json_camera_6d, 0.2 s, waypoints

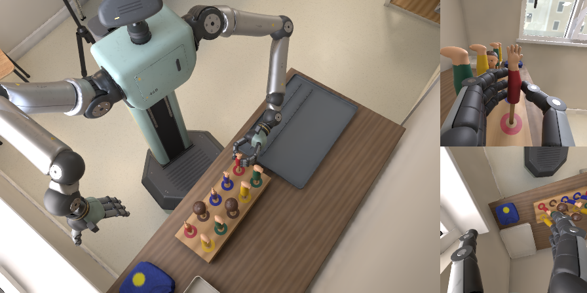R -339 219 1023, 6 43 90, 76 -60 24, 126, tips 0 -75 145, 23 74 147, 0 74 147, -23 74 147. L 78 49 1425, -60 73 -32, -80 -52 32, 19, tips 0 20 145, 23 -17 146, 0 -17 146, -23 -16 147. Base. Camera 1454, -6 -44 -90
{"right": {"position": [-0.339, 0.219, 1.023], "rotation": [-0.641, -0.672, 0.370, 0.765, -0.599, 0.236], "gripper": 0.126, "thumb": [0.000, -0.075, 0.145], "index": [0.023, 0.074, 0.147], "middle": [0.000, 0.074, 0.147], "ring": [-0.023, 0.074, 0.147]}, "left": {"position": [0.078, 0.049, 1.425], "rotation": [-0.065, -0.450, -0.891, -0.796, -0.515, 0.318], "gripper": 0.019, "thumb": [0.000, 0.020, 0.145], "index": [0.023, -0.017, 0.146], "middle": [0.000, -0.017, 0.146], "ring": [-0.023, -0.016, 0.147]}, "base": [0.000, 0.000, 0.000]}

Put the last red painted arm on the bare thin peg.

{"right": {"position": [-0.339, 0.219, 1.023], "rotation": [-0.641, -0.672, 0.370, 0.765, -0.599, 0.237], "gripper": 0.126, "thumb": [0.000, -0.075, 0.145], "index": [0.023, 0.074, 0.147], "middle": [0.000, 0.074, 0.147], "ring": [-0.023, 0.074, 0.147]}, "left": {"position": [0.077, 0.050, 1.426], "rotation": [-0.065, -0.450, -0.891, -0.796, -0.515, 0.319], "gripper": 0.005, "thumb": [0.000, 0.008, 0.140], "index": [0.023, -0.010, 0.144], "middle": [0.000, -0.010, 0.144], "ring": [-0.023, -0.008, 0.144]}, "base": [0.000, 0.000, 0.000]}
